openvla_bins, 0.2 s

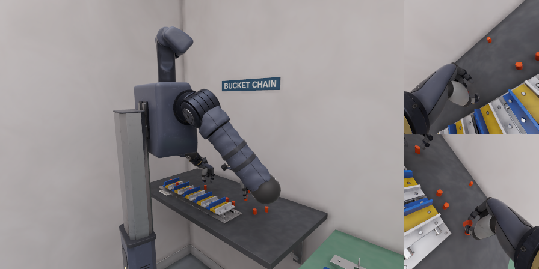R 223 309 1193, 3 98 19, 40 -19 90, 5, tips 16 32 124, 17 59 126, 6 45 63, -10 43 56, -22 42 51. L 37 281 1411, 4 98 19, -78 15 -60, 18, tips 16 -23 125, 15 -69 125, 7 -43 74, -10 -40 66, -21 -39 59. Base. Camera 617, -2 -98 -18

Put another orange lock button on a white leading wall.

84 127 139 130 160 133 0 128 128 128 128 128 128 128 128 128 128 128 128 128 128 128 177 125 133 128 139 131 46 128 128 128 128 128 128 128 128 128 128 128 128 128 128 128 128 128 128
